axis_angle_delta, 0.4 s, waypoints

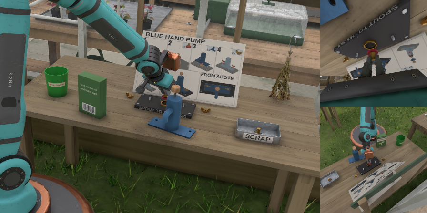R 546 -441 710, 53 -29 -79, 47 88 0, 10. Camera -863 -533 1437, 87 7 -49, 12 -99 8

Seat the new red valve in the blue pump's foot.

position: -0.1 -0.3 -0.6; rotation: -0.14 0.47 -0.87 0.3; gripper: 0.0
